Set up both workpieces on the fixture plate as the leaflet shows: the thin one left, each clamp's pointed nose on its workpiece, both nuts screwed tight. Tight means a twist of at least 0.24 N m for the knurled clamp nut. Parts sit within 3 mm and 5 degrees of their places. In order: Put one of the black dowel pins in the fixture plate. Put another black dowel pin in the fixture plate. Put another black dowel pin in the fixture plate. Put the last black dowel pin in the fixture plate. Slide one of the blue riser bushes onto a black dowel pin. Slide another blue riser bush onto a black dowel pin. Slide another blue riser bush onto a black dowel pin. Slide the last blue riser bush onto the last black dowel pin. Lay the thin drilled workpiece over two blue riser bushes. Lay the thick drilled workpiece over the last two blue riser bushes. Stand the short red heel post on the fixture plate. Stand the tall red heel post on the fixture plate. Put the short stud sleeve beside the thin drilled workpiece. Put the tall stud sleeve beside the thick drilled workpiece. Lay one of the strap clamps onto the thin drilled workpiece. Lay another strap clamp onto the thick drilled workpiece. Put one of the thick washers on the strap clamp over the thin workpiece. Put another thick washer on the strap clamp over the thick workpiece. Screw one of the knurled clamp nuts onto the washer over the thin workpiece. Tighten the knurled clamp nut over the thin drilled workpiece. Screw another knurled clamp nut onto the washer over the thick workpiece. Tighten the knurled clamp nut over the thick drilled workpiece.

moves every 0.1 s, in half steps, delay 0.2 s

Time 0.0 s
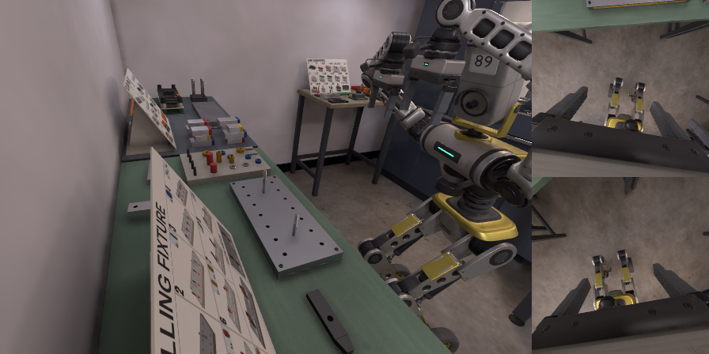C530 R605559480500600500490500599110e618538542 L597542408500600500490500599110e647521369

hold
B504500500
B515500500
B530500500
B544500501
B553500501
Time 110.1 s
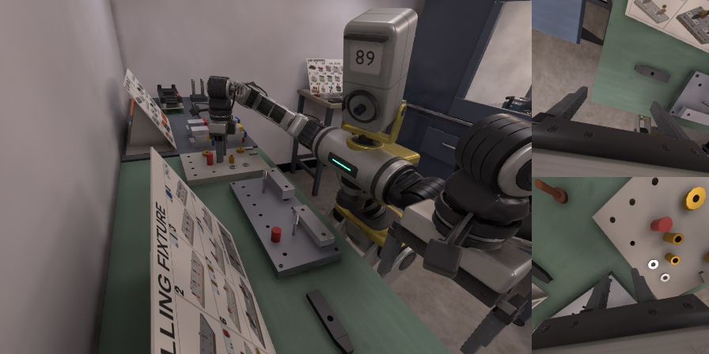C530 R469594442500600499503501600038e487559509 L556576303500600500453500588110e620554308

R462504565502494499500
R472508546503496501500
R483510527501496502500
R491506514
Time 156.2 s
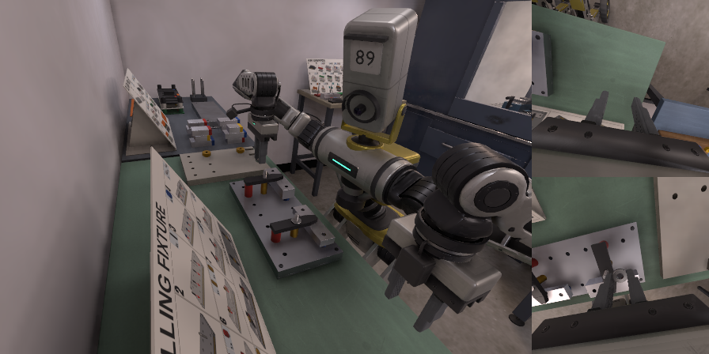C530 R502587424500600501462499592023e486545493 L556585307500600500539500408042e620562305

R504506491
R499504498
hold
hold
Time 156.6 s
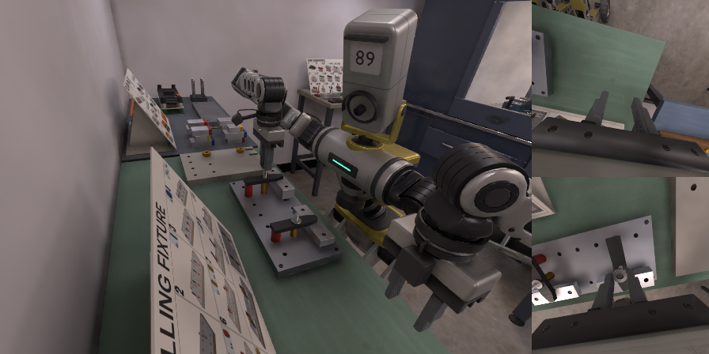C530 R505589419500600500462500592023e486543488 L556585307500600500539500408042e620562305

hold
R503508501
R504514503
R503516501
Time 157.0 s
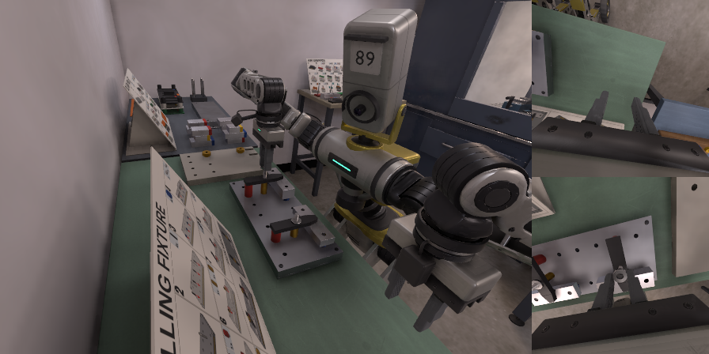C530 R505589419500600500462500592023e486543488 L556585307500600500539500408042e620562305

R500514500
R500522500
R500528500
R500522500
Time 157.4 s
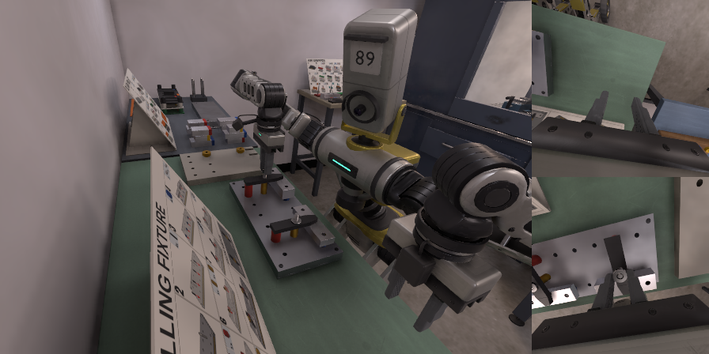C530 R506593419500600500462500592023e485544488 L556585307500600500539500408042e620562305

R500514500
hold
R500502500
hold
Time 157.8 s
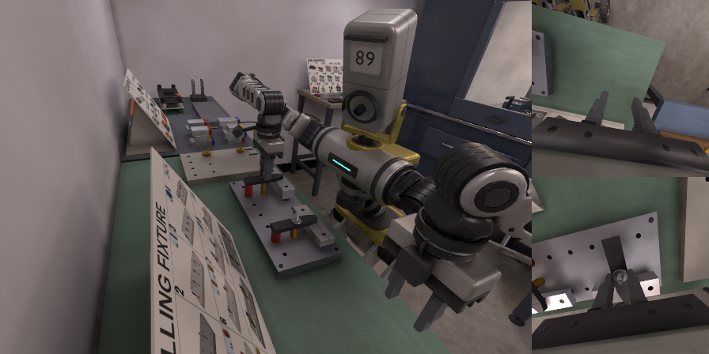C530 R506597419500600500462500592023e484546488 L556585307500600500539500408042e620562305

hold
R500502500500500500515
R500502500500500500510
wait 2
R500484500
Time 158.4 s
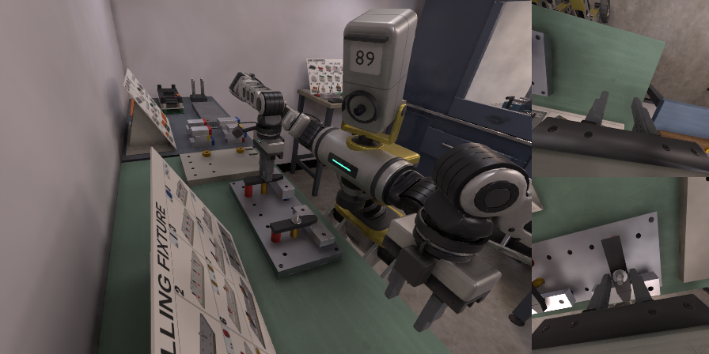C530 R506597419500600500462500592033e484547488 L556585307500600500539500408042e620562305

R500458500e511480503
R492436511500502500500e516478517
R475428534500504500500e517490536
R459440560500506500500e516508560
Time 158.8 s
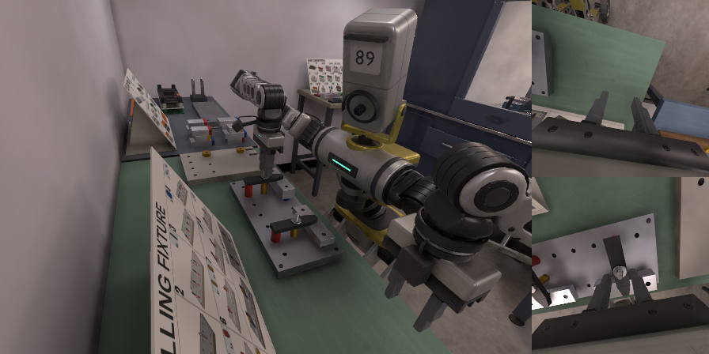C530 R506591420500600500462500592033e485545488 L556585307500600500539500408042e620562305

R446464578500508500500e515524576
R439484589500510500513e515538580
R435496591500510500500e518546577
R435500591500510500500e520548568
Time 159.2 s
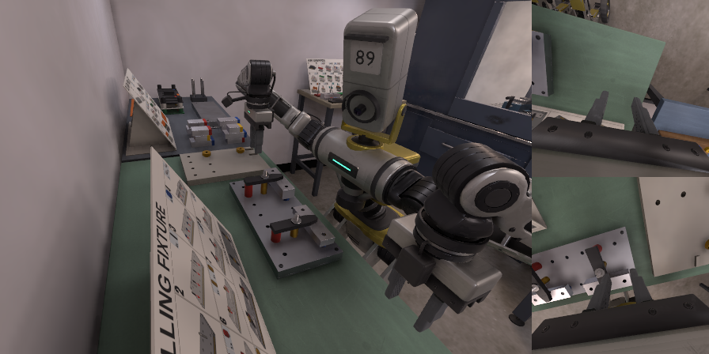C530 R496580433500600500467500594036e488546500 L556585307500600500539500408042e620562305

R437500590503510501500e521546561
R436502593503510501500e530534557
R436502593503510501500e543514556
R435504591501510502500e547504550
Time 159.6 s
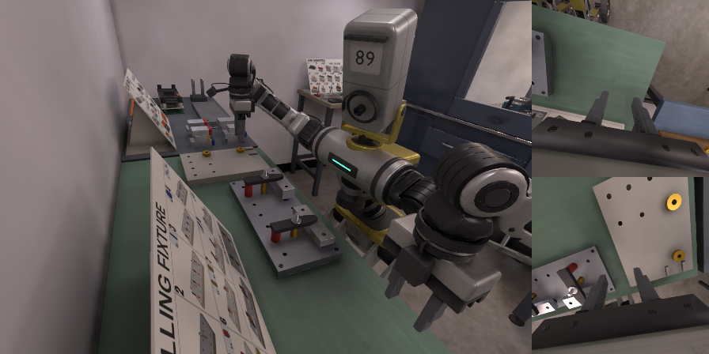C530 R482580453500600499474501597046e493556516 L556585307500600500539500408042e620562305

R437506590501510502500e542504541
R442526583501508502500e530518531
R451554569503508501500e514546526
R464572548e505560522
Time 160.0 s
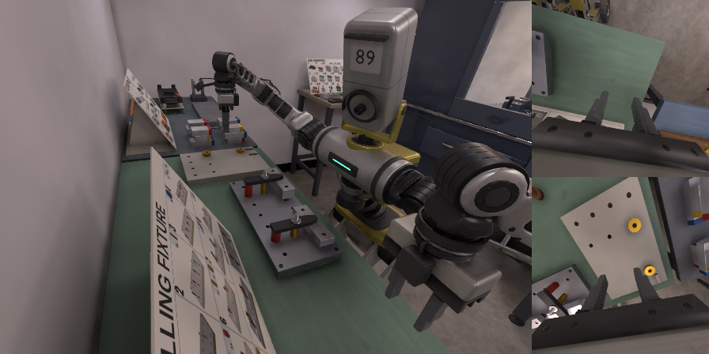C530 R468581473500600499481501598046e502559527 L556585307500600500539500408042e620562305

R480572526501504502500e504552516
R492558511501502502500
R497538504
R498520501
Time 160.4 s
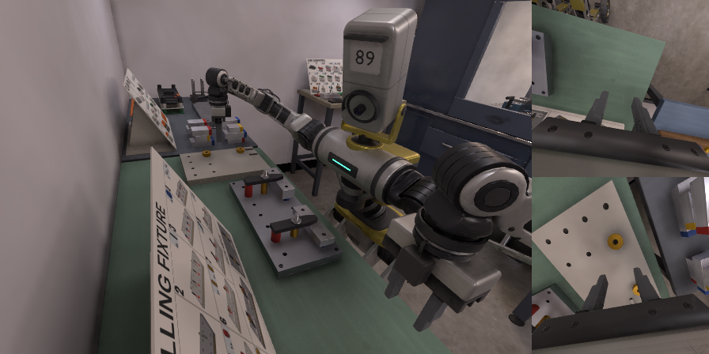C530 R462596482500600500485500599046e504570532 L556585307500600500539500408042e620562305

R499508498
hold
R500500500
hold
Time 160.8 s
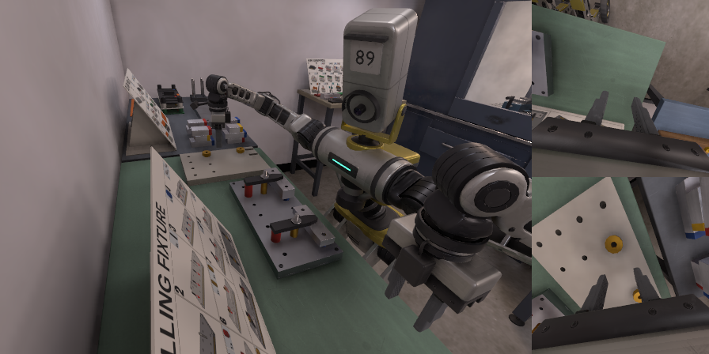C530 R461600482500600500485500599046e505573533 L556585307500600500539500408042e620562305

B495500500
B483500500
B467500500
B457500500
B455500500
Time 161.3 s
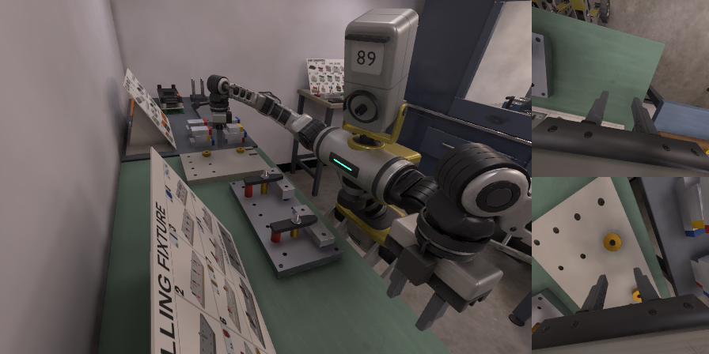C530 R464600483500600500485500599046e508573534 L558586309500600500539500408042e623562307

B463500500
B479500500
hold
hold
